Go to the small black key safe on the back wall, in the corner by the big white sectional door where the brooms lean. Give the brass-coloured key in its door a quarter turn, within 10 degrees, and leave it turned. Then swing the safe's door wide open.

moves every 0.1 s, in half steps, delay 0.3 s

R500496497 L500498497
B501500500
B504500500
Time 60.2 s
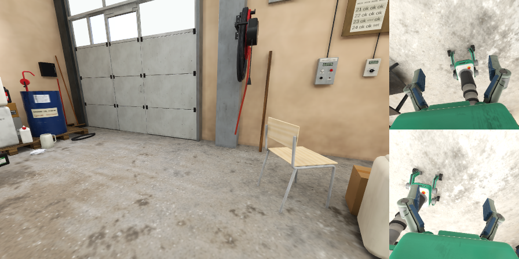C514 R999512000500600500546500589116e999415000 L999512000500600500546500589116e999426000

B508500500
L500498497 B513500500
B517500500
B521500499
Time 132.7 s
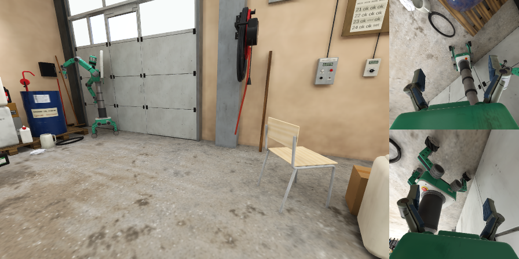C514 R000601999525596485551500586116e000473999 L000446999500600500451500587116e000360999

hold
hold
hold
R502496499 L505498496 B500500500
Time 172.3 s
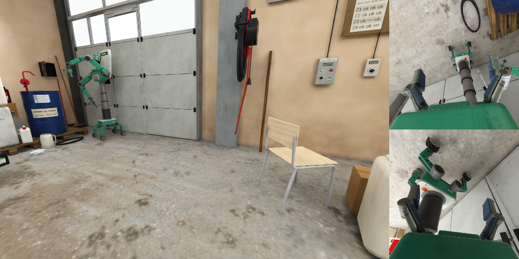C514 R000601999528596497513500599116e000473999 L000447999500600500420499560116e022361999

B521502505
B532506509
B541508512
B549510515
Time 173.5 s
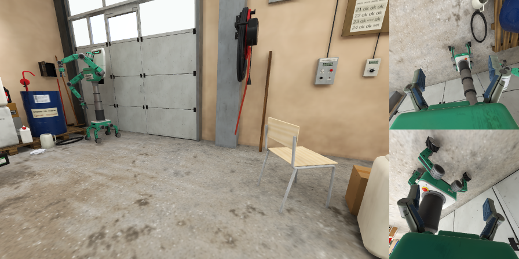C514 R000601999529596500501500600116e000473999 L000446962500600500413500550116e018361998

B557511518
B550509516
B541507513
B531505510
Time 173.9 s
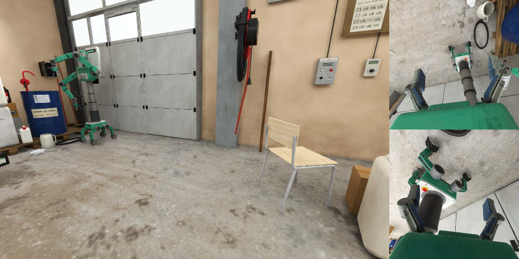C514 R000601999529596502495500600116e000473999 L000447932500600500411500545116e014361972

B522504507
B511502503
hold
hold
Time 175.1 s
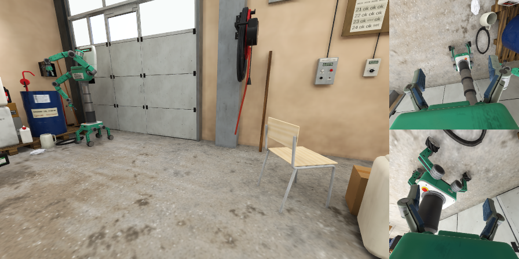C514 R000601999529596503490500600116e000473999 L000446910500600500409500541116e012361953

hold
R501502502 L504502502
R501508502e500510500 L504508502e493516498
R503514500e499518498 L504516502e493526498
R502520499e499524498 L504522502e496534498
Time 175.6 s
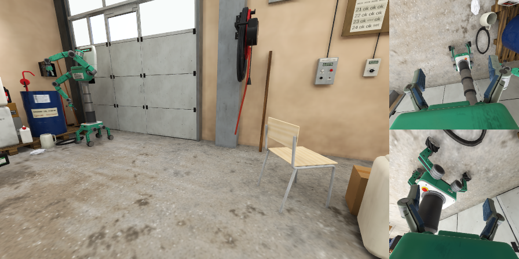C514 R000601999529596503490500600116e000473999 L000446910500600500409500541116e012361953

R501528502e499530498 L503526500e496538498
R501534502e500538500 L504534502e493544498
R501540502e500544500 L503540503e493548498
R503546500e503548500 L503546503e493550498
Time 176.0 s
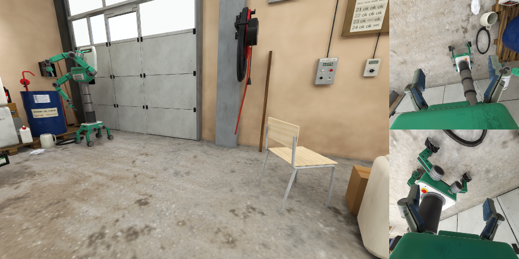C514 R000605999529596503490500600116e000477999 L000451910500600500409500541116e012364953

R503552500e506552501 L503552500e492552496
R502548499e504550502 L503550500e493552495
R500542500e500544500 L504542502e495550497
R501540502e500544500 L504538502e496548498
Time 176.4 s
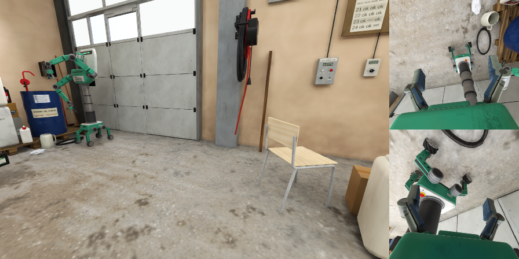C514 R000615999529596503490500600116e000485999 L000460910500600500409500541116e012373953

R501540502e500544500 L504540502e496548498
R501540502e500544500 L504540502e495548497
R501538502e499542498 L503538500e496548498
R501540502e500542500 L503540500e494548499
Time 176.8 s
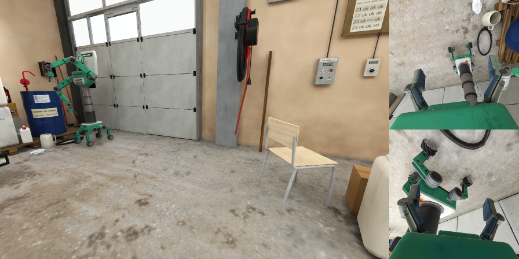C514 R000625999529596503490500600116e000495999 L000470910500600500409500541116e012382953

R503538500e500542500 L504538502e494548499
R501540502e500544500 L504540502e496548498
R501540502e499542498 L504540502e496548498
R500542500e500544500 L503542500e495550497
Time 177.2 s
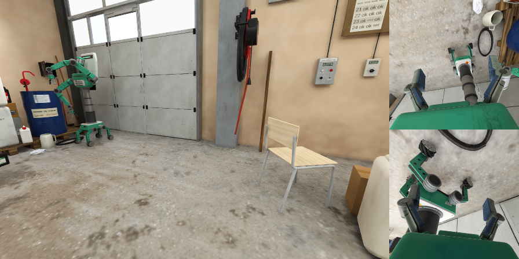C514 R000634999529596503490500600116e000504999 L000479910500600500409500541116e011391953

R502540499e500544500 L503542500e495550497
R501538502e500542500 L504540502e496548498
R501538502e500542500 L504538502e494546499
R501538502e500542500 L504538502e494546499
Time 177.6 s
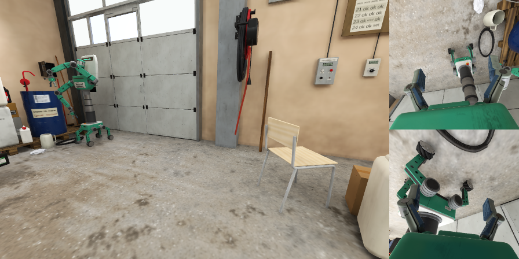C514 R000643999529596503490500600116e000513999 L000488910500600500409500541116e012400953

R502538499e500542500 L501538502e496548498
R502538499e499542498 L503538500e496548498
R502542499e502544499 L503542500e495550497
R501542502e502544499 L504542502e496548498
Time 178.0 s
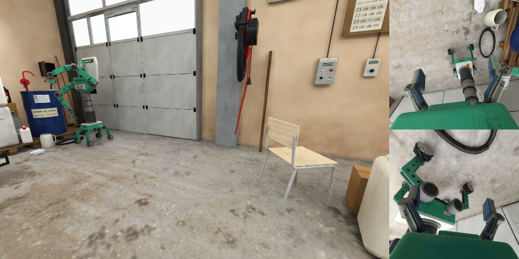C514 R000652999529596503490500600116e000522999 L000497910500600500409500541116e012409953

R501540502e500542500 L503540503e496548498
R501536502e498542501 L503536500e494548499
R500540500e500544500 L503540500e494548499
R500540500e500544500 L503540500e496548498
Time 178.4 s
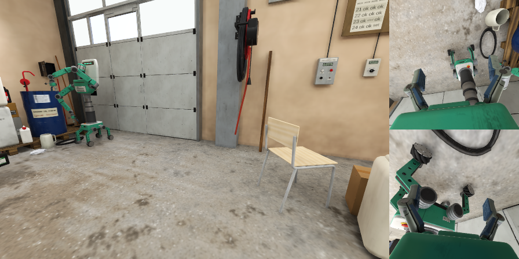C514 R000661999529596503490500600116e000531999 L000506910500600500409500541116e011418953

R503540500e500544500 L503542503e496548498
R503540500e500544500 L504540502e496548498
R500542500e502544499 L504540502e496548498
R500542500e500544500 L503540500e496548498
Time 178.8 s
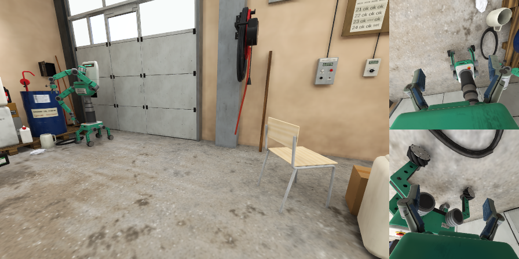C514 R000669999529596503490500600116e000540999 L000515910500600500409500541116e011427953

R501540502e500542500 L501540502e496548498
R501540502e500544500 L501542502e495548497
R500538500e500542500 L503538500e496546498
R500538500e500542500 L503538500e496546498
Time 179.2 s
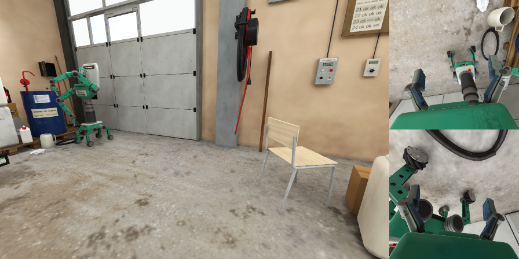C514 R000679999529596503490500600116e000549999 L000524910500600500409500541116e012436953

R500538500e500542500 L503538500e496546498
R501538502e500542500 L503540503e496546498
R503536500e499542498 L503538500e496546498
R503536500e499542498 L503536500e497546500
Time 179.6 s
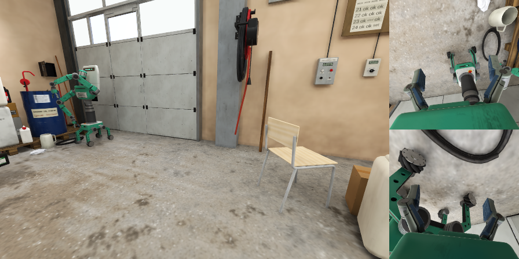C514 R000687999529596503490500600116e000558999 L000532910500600500409500541116e011445953

R500536500e499540498 L503534500e497546500
R500532500e496536498 L503530503e498544501
R500524500e496528498 L503524503e497536500
R500516500e497520500 L503516500e496526498
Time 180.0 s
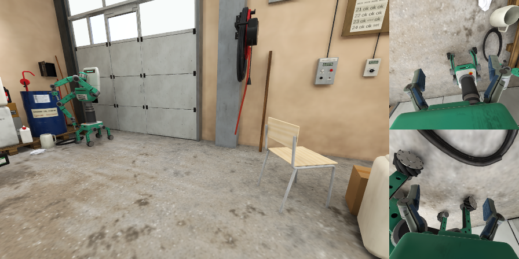C514 R000696999529596503490500600116e000566999 L000541910500600500409500541116e012454953

R500508500e500512500 L503508500e496516498
hold
hold
hold
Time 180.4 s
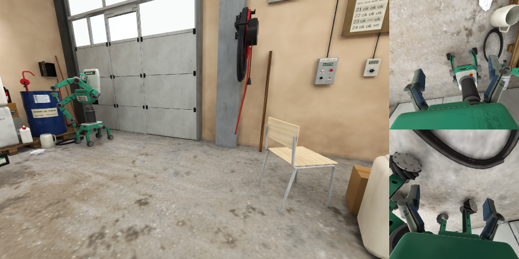C514 R000701999529596503490500600116e000572999 L000546910500600500409500541116e012460953

R503504500 L503504500
R503516500e500520500 L503518500e495524497
R500532500e500536500 L503534500e496542498
R500546500e500548500 L501548502e494552499
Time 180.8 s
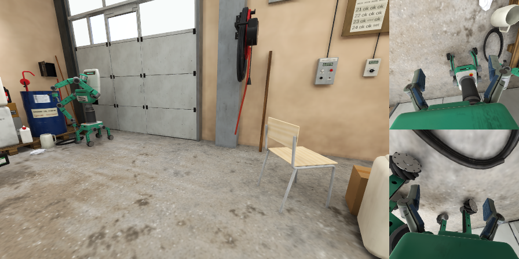C514 R000701999529596503490500600116e000573999 L000546910500600500409500541116e012461953

R500552500e504552502 L501550502e493552498
R500550500e504552502 L503548503e495550497
R500542500e500546500 L503542500e496548498
R500530500e496536498 L503530500e497544500
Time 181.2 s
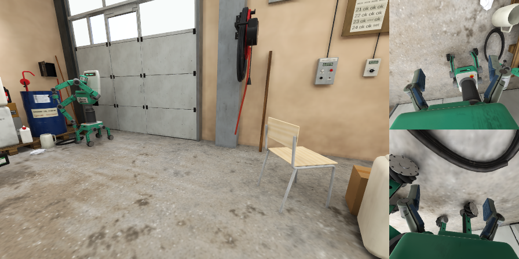C514 R000709999529596503490500600116e000579999 L000554910500600500409500541116e012467953

R500514500e496520498 L503514500e498530501
R500502500
hold
hold
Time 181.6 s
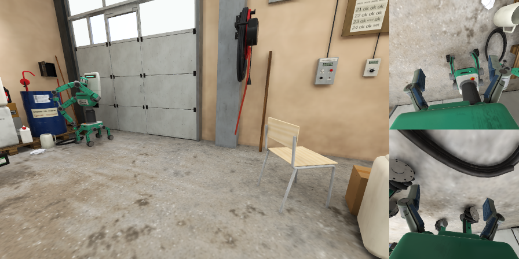C514 R000718999529596503490500600116e000589999 L000563910500600500409500541116e012477953

hold
R499506493497486503497
R497516487495470507493
R496520483494464508500
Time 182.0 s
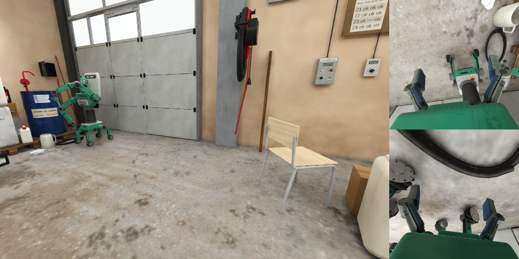C514 R000718999529596503490500600116e000589999 L000563910500600500409500541116e012478953

R496520483494464508490
R496520483494464508500
R496520483495464509496
R494520484495464509500
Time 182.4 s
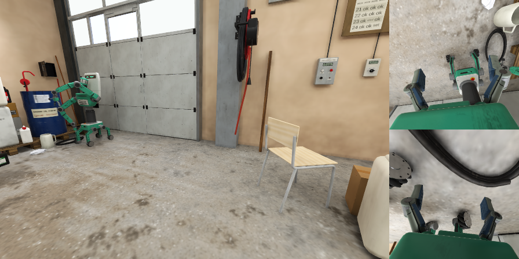C514 R000721999525597504471503596106e000592999 L000563910500600500409500541116e012478953

R496520483495464509497
R496520483494464508500
R496520483494464508496
R496520485495464509500
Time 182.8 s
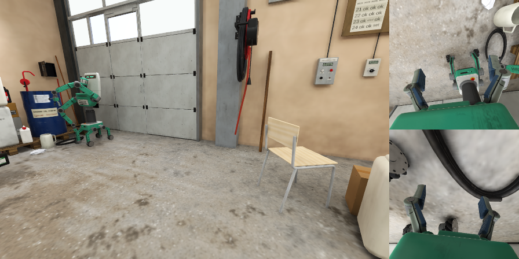C514 R000726999518598506447505585099e000595999 L000563910500600500409500541116e012478953

R497520484495464509496
R496518483494464508500
R496518483494464508497
R496520483495464509500
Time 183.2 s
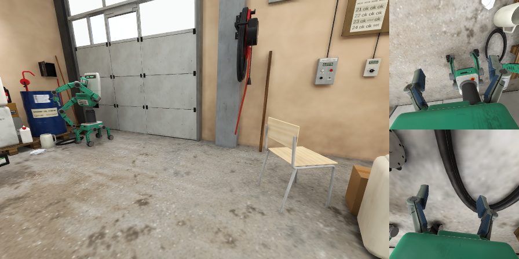C514 R000731999511599505427504568091e000599999 L000563910500600500409500541116e012478953

R497520484495464509496
R496520483494464508500
R496522485495466507500
R499542490497478505500
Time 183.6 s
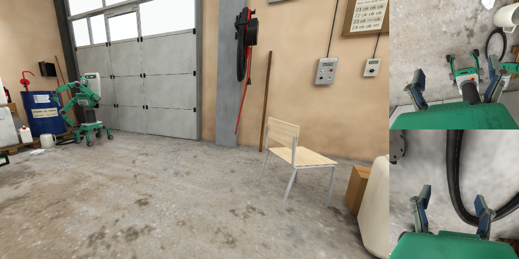C514 R000735999504600503411502546084e000602999 L000563910500600500409500541116e012478953

R500560497
R500562500
R500552500
R502538499
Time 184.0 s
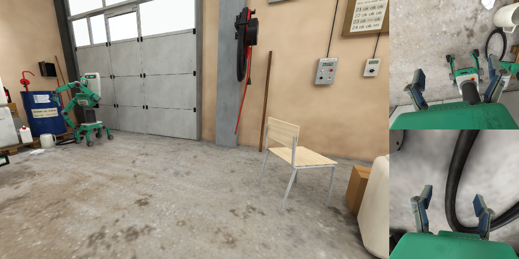C514 R000743999500600500404500528084e000607999 L000563910500600500409500541116e012478953

R500524500
R500510500
hold
hold
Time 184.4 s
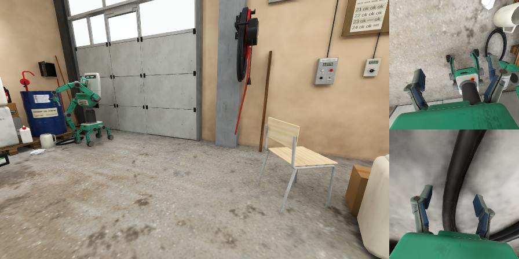C514 R000754999500600500404500528084e000616999 L000563910500600500409500541116e012478953

R500496500500500500460
R500496500500500500460
R500498500500500500460
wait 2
R500496500500500500460
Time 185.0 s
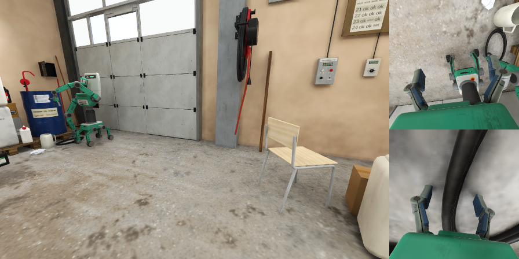C514 R000755999500600500404500528084e000617999 L000563910500600500409500541116e012478953

R500496500500500500460
R500496500500500500460
R500496500500500500460
hold
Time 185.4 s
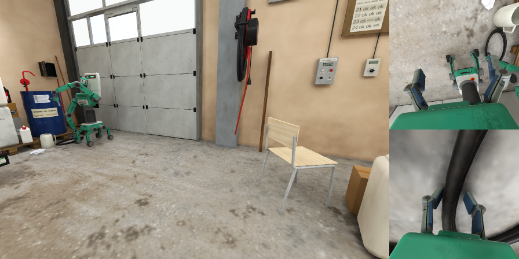C514 R000755999500600500404500528044e000617999 L000563910500600500409500541116e012478953

hold
hold
R501496502499502498500
R502496506
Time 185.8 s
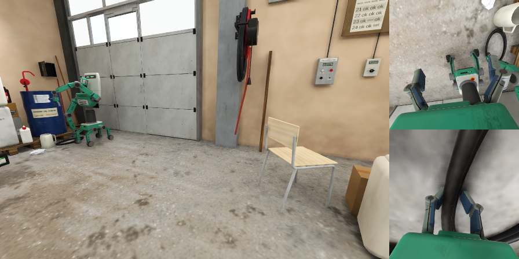C514 R000755999500600500404499527030e000617999 L000563910500600500409500541116e012478953

R511490532
R521486563
R530486587
R534490594503514495500
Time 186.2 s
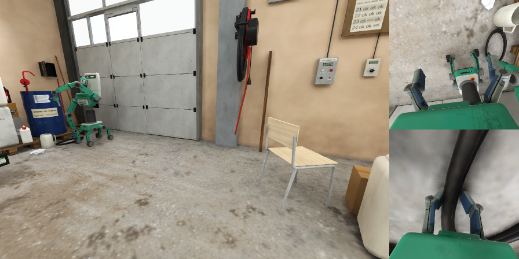C514 R000755999499600500404499527030e000617999 L000563910500600500409500541116e012478953

R529492591
R530492589505512496500
R532492588505512496500
R529492588
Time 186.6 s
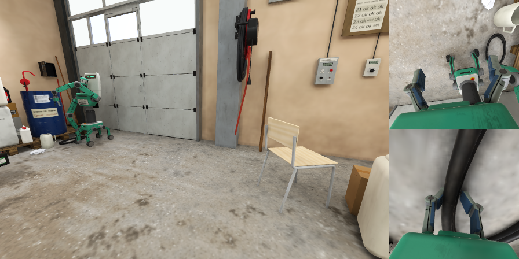C514 R000754999498600498403499525030e000619999 L000563910500600500409500541116e012478953

R527492589
R529494588505510496500
R529494588505512496500
R530492589
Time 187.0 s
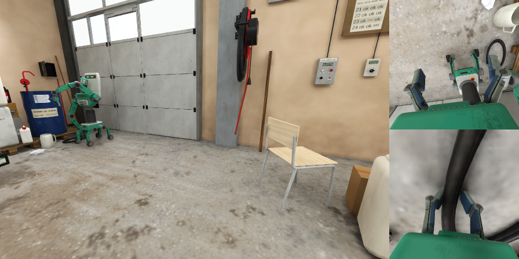C514 R000753999499600498404499527030e000623999 L000563910500600500409500541116e012478953

R530492589502512496500
R530492589503512497500
R529494588
R530494589503512495500
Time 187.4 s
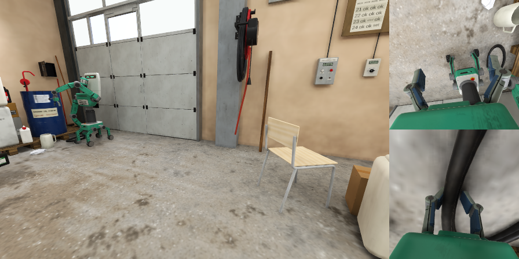C514 R000753999499600498404499529030e000626999 L000563910500600500409500541116e012478953

R529498588
R528502583
R522500557
R512494529
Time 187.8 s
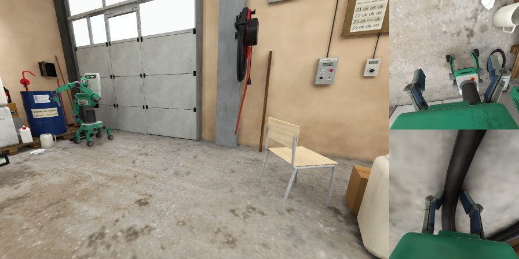C514 R000754999498600498405498530030e000629999 L000563910500600500409500541116e012478953

hold
hold
hold
hold
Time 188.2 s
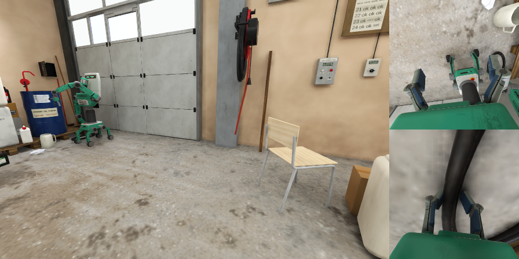C514 R000755999497600498404498529030e000630999 L000563910500600500409500541116e011478953

R506492510503512495539
hold
hold
hold
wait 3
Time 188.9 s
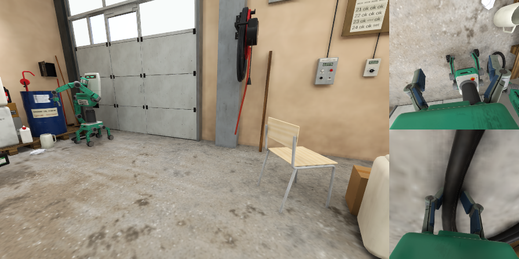C514 R000755999498600499405498531036e000630999 L000563910500600500409500541116e011478953

hold
R500482500
R500456500
R500428500500500500512
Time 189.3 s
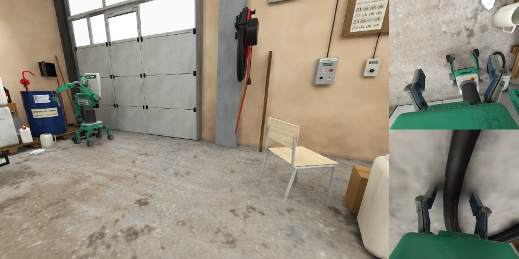C514 R000754999500600500406500534070e000629999 L000563910500600500409500541116e011478953

R500408500
R500398500500500500523
R500396500e440476456
R500398500498500501535
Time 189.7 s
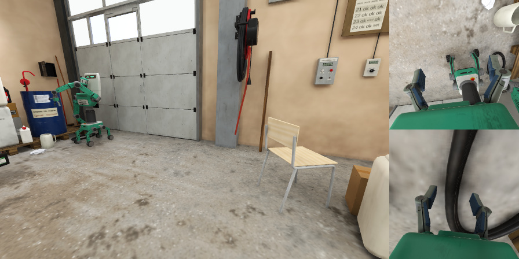C514 R000747999500600500406500534070e000628999 L000563910500600500409500541116e011478953

R500398500
R500398500499500498511
R498396501
R500418500
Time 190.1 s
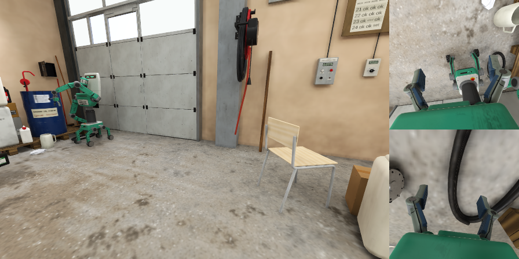C514 R000726999500600501406499535105e000623999 L000563910500600500409500541116e011478953

R500458500498500501500
R500488500
hold
hold
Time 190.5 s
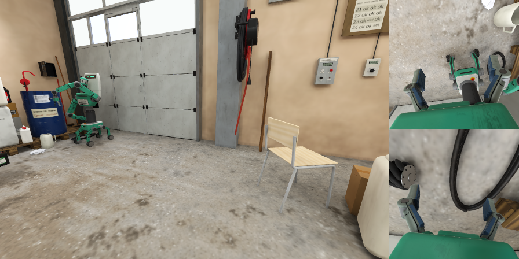C514 R000708999501600501406500535116e000619999 L000563910500600500409500541116e011478953

hold
hold
hold
hold
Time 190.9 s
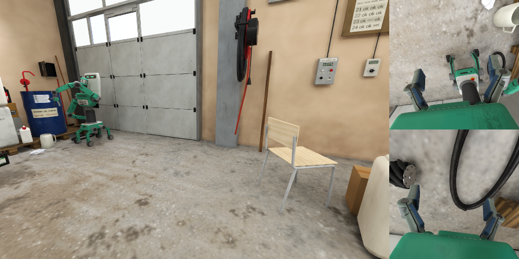C514 R000705999500600500406500535116e000619999 L000563910500600500409500541116e012478953

hold
hold
hold
hold
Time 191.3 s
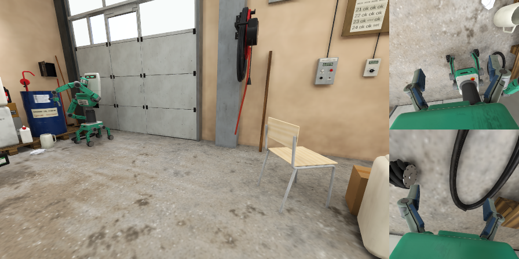C514 R000705999500600500406500535116e000619999 L000563910500600500409500541116e012478953

hold
hold
hold
hold
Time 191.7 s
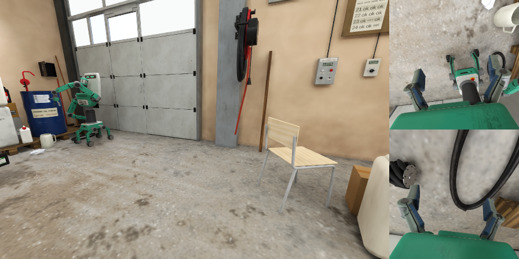C514 R000705999500600500406500535116e000619999 L000563910500600500409500541116e012478953

done
